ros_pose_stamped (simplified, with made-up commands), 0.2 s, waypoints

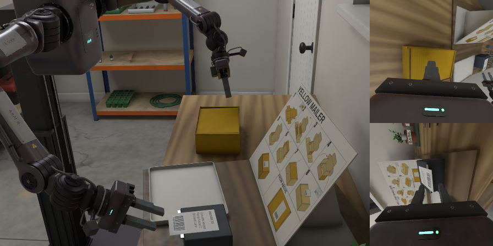R 443 -592 108, 86 19 -47, -46 -10 -88, 36. L 594 72 148, 22 -51 -83, 1 -85 53, 0. Base. Camera 640 -1331 728, -14 89 -44, 99 12 -5
right_pose: {position: {x: 0.4433, y: -0.5916, z: 0.1081}, orientation: {x: -0.670, y: 0.537, z: -0.320, w: 0.401}}
right_gripper: {position: 0.0360}
left_pose: {position: {x: 0.5937, y: 0.0725, z: 0.1484}, orientation: {x: 0.956, y: 0.035, z: 0.103, w: 0.272}}
left_gripper: {position: 0.0000}
base: {forward: 0.0000, left: 0.0000, turn_left: 0.000}

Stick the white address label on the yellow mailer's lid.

right_pose: {position: {x: 0.4683, y: -0.5872, z: 0.0942}, orientation: {x: -0.671, y: 0.535, z: -0.319, w: 0.402}}
left_pose: {position: {x: 0.5948, y: 0.0722, z: 0.1474}, orientation: {x: 0.957, y: 0.036, z: 0.101, w: 0.271}}
base: {forward: -0.0001, left: 0.0001, turn_left: 0.001}
